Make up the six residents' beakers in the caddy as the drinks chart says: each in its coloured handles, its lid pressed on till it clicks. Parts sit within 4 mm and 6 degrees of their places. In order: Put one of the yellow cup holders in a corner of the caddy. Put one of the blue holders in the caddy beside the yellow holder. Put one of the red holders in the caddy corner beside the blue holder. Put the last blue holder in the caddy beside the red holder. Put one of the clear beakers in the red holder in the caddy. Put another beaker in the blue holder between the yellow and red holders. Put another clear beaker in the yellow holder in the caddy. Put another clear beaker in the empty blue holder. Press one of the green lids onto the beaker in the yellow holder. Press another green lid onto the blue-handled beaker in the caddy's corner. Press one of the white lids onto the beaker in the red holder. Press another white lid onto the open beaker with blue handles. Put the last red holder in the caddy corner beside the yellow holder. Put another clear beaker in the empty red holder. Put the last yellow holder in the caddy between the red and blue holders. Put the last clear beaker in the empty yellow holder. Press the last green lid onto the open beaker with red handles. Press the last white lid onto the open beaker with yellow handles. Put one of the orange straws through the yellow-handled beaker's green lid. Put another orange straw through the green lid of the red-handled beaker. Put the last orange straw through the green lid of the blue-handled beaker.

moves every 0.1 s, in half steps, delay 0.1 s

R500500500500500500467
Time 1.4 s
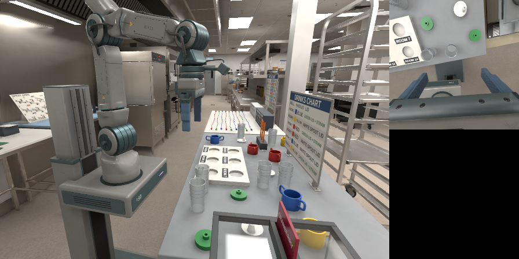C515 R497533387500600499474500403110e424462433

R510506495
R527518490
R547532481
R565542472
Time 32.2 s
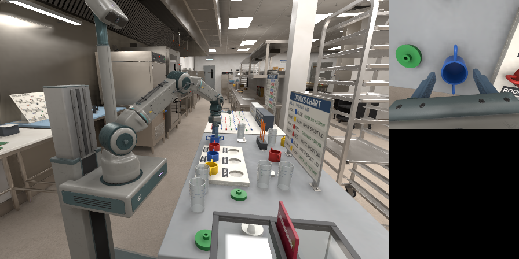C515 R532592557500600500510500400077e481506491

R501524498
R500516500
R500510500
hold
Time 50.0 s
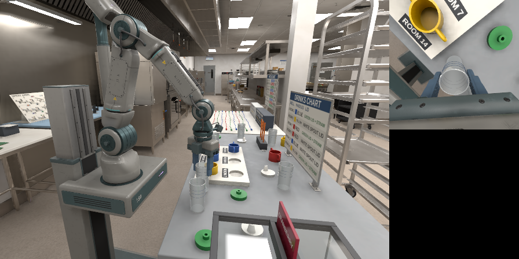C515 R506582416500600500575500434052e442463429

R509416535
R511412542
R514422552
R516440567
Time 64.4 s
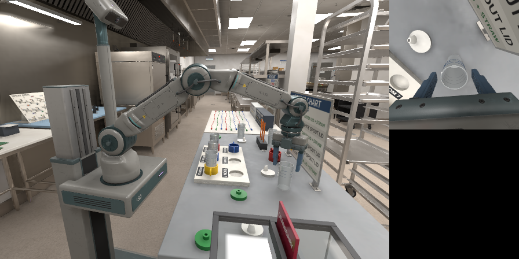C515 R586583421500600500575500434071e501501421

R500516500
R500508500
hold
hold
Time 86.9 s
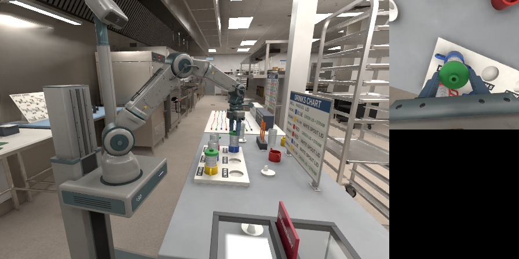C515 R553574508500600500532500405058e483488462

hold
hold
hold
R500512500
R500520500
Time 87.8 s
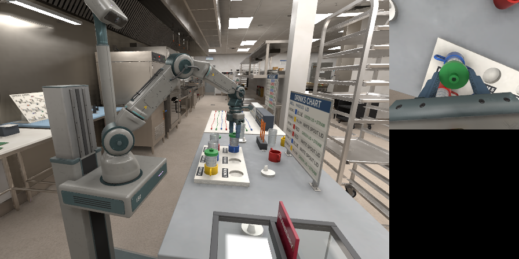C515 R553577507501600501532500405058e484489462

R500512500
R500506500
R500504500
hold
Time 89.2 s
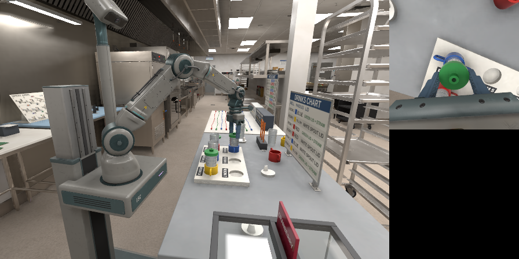C515 R553578507501600500532500405058e484489462

hold
hold
R498500499499500502524
hold
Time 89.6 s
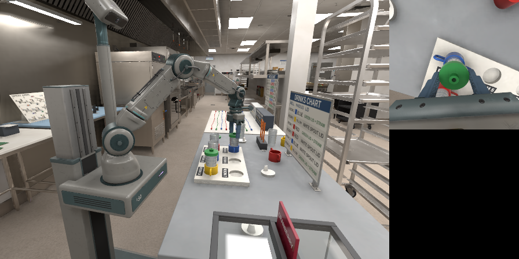C515 R553578507500600500532500405058e484489462

R500500500500500500500
hold
R501490498
R501472496
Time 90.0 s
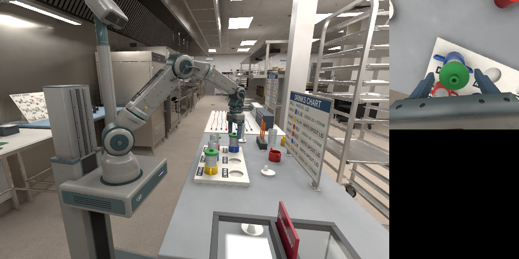C515 R553577507500600500532500405082e484489462

R507452487
R513438469
R523440447
R532458427
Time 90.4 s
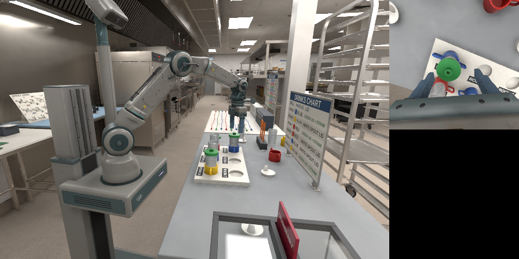C515 R556565501500600500532500405082e483486458

R538484418
R538514416
R536536417
R535544419e521514478
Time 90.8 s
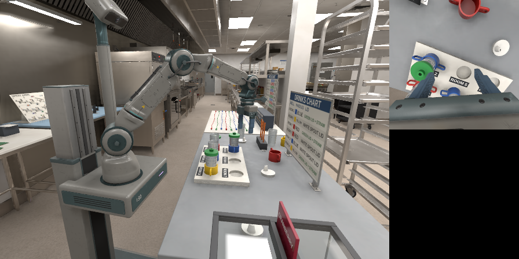C515 R563566485500600500532500405082e485486452

R535546419
R537546420
R538546418
R535546419
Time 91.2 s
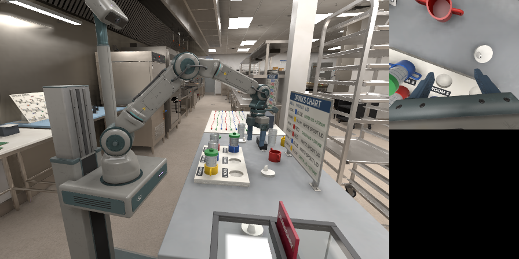C515 R572577465499600500532500405082e492491445

R534546423
R532548428
R525546441
R516542461
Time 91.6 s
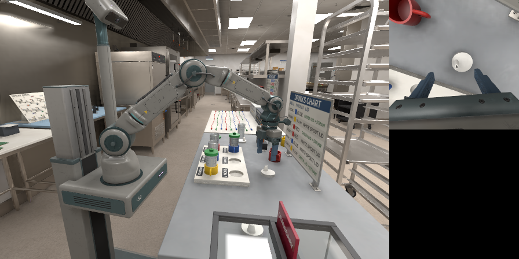C515 R579586451499600500532500405082e497496440

R509528480
R503512492
R501502498
hold
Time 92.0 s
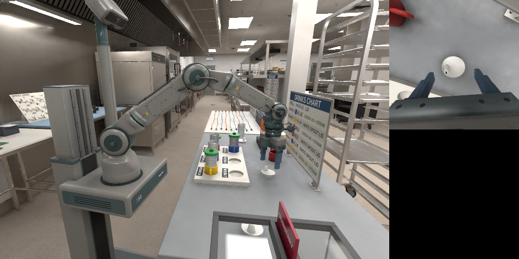C515 R580591447499600500532500405082e500499437

hold
R497514501500500500495
R497528503
R497540501
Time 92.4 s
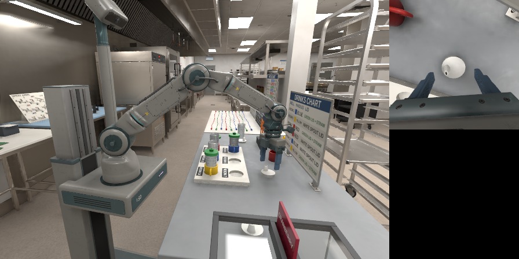C515 R580594447500600500532500405077e501500438

R500542500
R500536500
R500526500
R498518499
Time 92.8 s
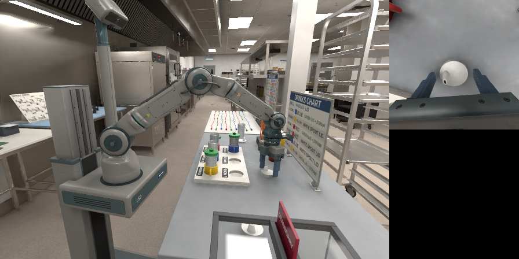C515 R580601448500600500532500405077e503503438

R500510500
hold
R500500500
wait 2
R500500500501500498470
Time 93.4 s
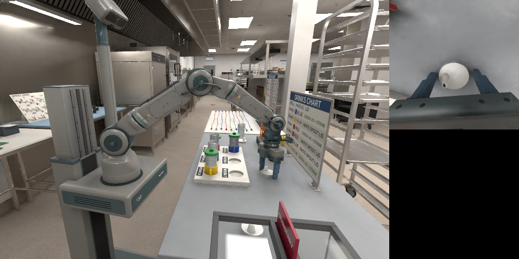C515 R580603448500600500532500405077e503504438

hold
R500498500500500500500
hold
R497498501
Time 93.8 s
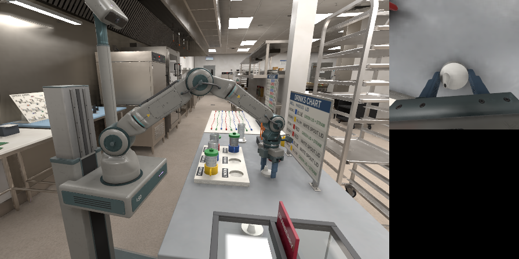C515 R580603448500600500532500405055e503504438

R491484507500498500500
R484466520500496500500
R469454540500488500490
R455450556500478500500
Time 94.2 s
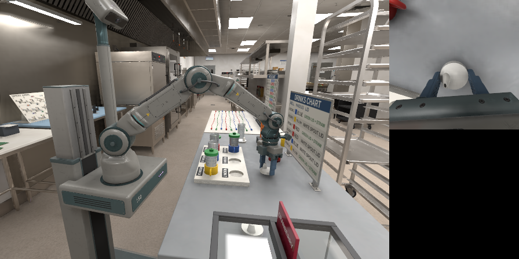C515 R578598451500600500534500406055e499498439

R445450565500470500500
R442452568499466502500
R444454567499466502500
R448454564500466500500
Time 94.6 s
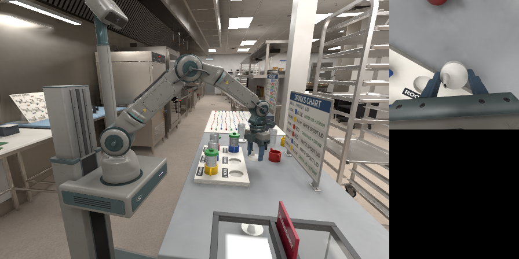C515 R567589463500600500552500415054e492490442

R448456562502464501500
R448458562501464503500
R449460560499464502500
R448460562500464500500
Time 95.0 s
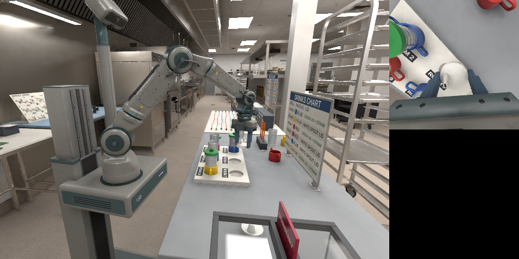C515 R556579477500600500573500432054e483483445

R445466565500466500500
R444472567500466500500
R442476573500466500500
R437478575502466501500
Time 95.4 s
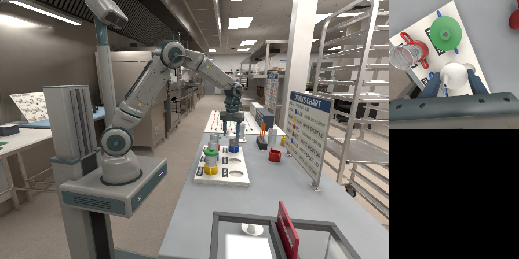C515 R544572491500600500588500453054e476478448

R437484575502468501500
R441490570500474500500
R456506552499484502500
R474520531499492502500
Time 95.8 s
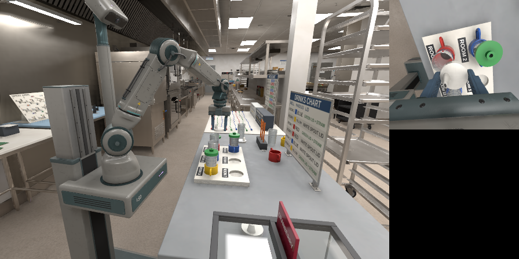C515 R529568509500600500597500477054e470476453

R489518513
R497506503
hold
R500500500
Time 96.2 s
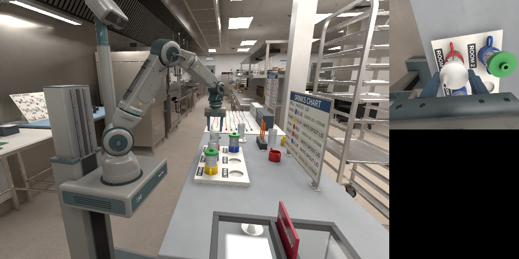C515 R527571511500600500598500479056e471477454

hold
hold
R501508498
R501516498
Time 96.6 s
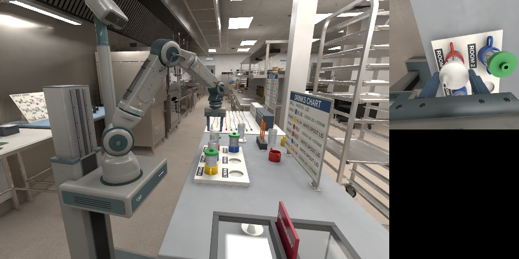C515 R527572511500600500598500479058e471477454

R499520497
R498520499
R500512500
hold
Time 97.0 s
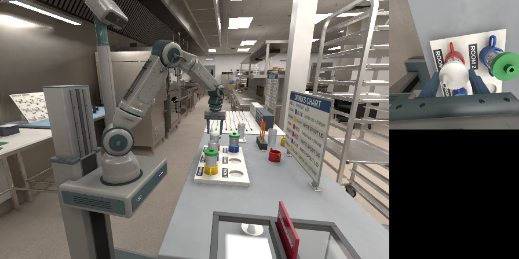C515 R526576511500600500598500479058e472478455

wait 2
R500500500
R500506500
R500514500
R500518500
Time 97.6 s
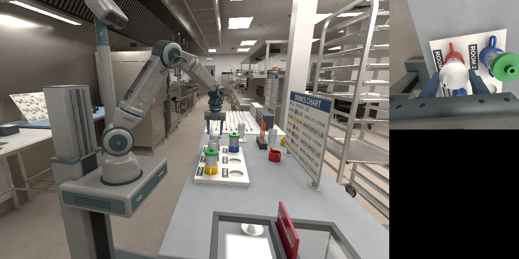C515 R527576511500600500598500479058e473478455

R498518499
R498522499500500500500
hold
R500516500
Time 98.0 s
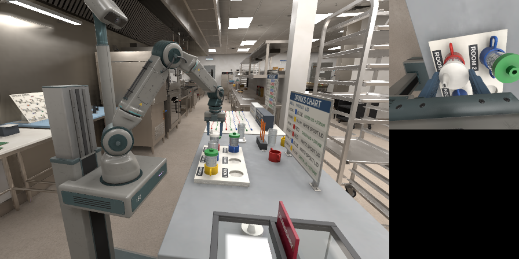C515 R527578511501600500598499479059e473478456

R500506500
R498500499
hold
hold
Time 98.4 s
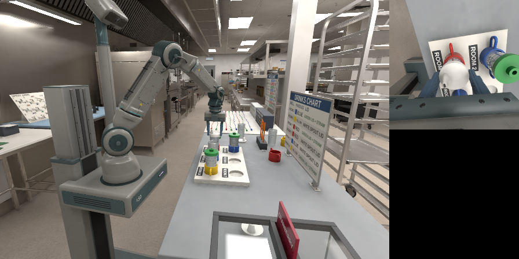C515 R527578511500600500598500479058e473478455

hold
R501502498500500500524
hold
R500500500
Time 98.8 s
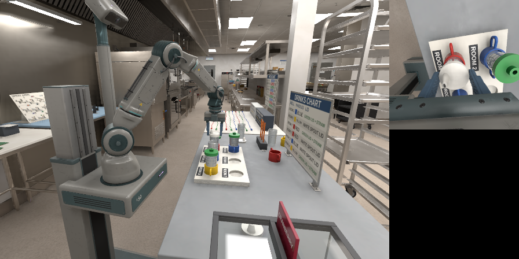C515 R526578511500600500598500479073e473478455

hold
R500496500
R501478498
R502456494
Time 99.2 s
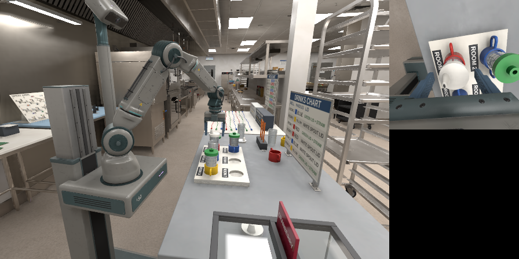C515 R527577511500600500598500479082e473478455

R501442473
R504442446
R507462420
R508488401
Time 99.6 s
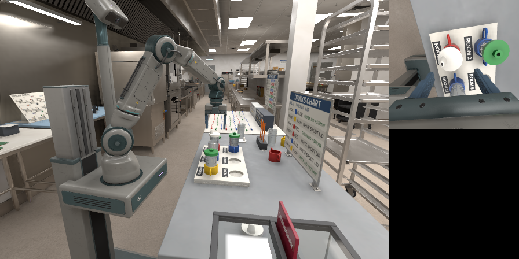C515 R527565501501600500598499479082e466473448

R508500393
R508500393
R508498393
R508500393
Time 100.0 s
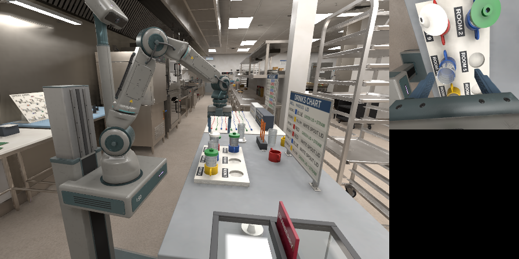C515 R529565477500600500598500479082e460469439

R508502393
R510506395
R508510395
R508514395500500500500
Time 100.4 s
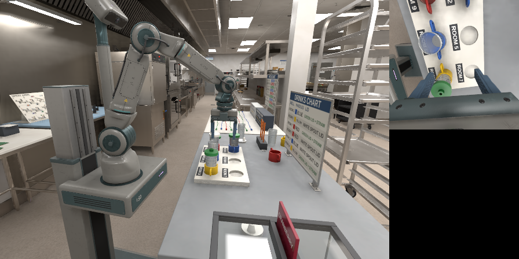C515 R531566454500600500598500479082e456467433

R508516395
R510516395
R510516395
R508518395
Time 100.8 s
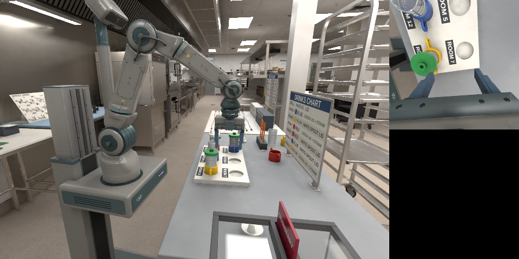C515 R533569434500600500598500479082e457468429

R508518395
R510520395
R509524397
R507530396
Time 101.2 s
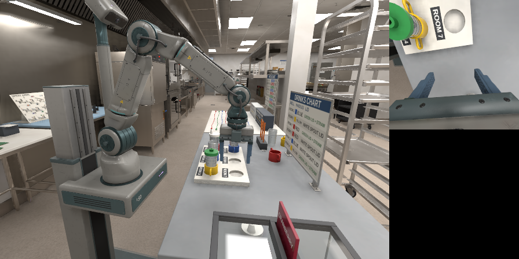C515 R535574411500600500598500479082e460470422

R508530399
R508530399
R508530399
R506532398
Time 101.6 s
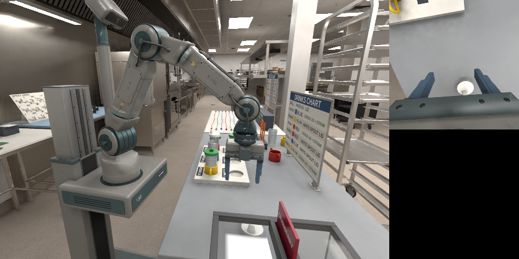C515 R537580388500600500598500479082e466474413

R506534400e529530455
R507534409e528532457
R507536432e523528464
R503534456
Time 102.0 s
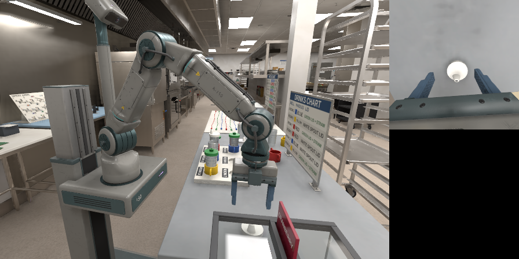C515 R539589366499600500598501479082e474482400

R500520481
hold
hold
hold
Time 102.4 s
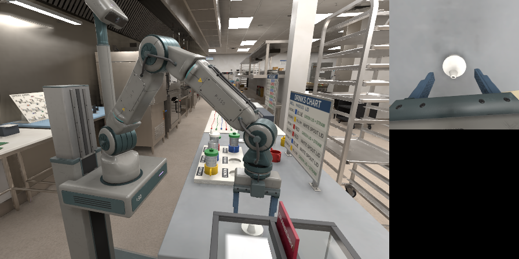C515 R539591364500600500598500479082e475484398

hold
R502514501501500498495
R502528501
R502540501500500500500
R499542502
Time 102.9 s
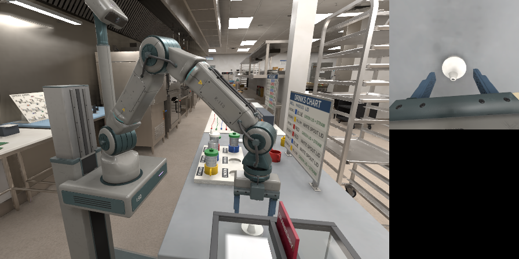C515 R539595364500600500598500479077e477486397

R500536500
R500526500
R500516500
R499508502
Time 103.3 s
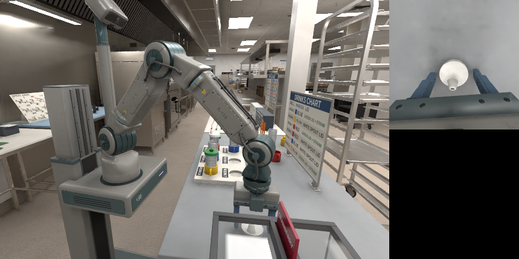C515 R539602364500600500598500479077e479488396

R500504500
hold
hold
hold
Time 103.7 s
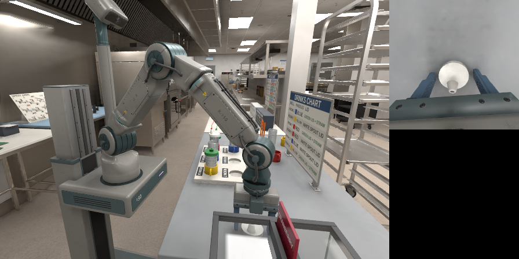C515 R539603364500600500598500479077e480489395

R500500500500500500470
hold
hold
hold
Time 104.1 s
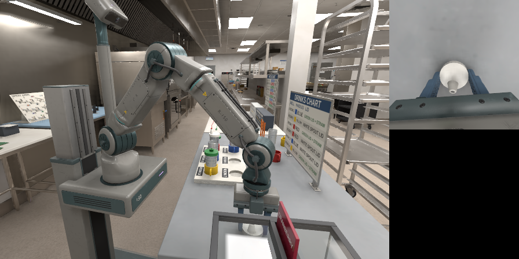C515 R539603364500600500598500479054e480489395

R499490508
R501476522500502500500
R507466545500508500490
R512464574500516500500
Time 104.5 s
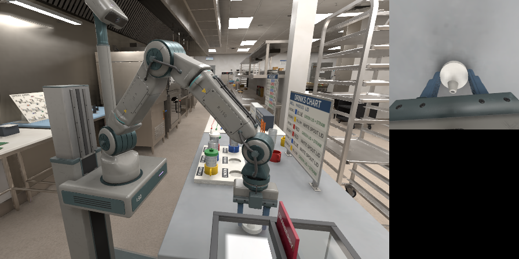C515 R540599369501600500597499476054e478486399

R513468594499524502500
R515468601499528502500
R516470603502530501500
R516470603502532501500
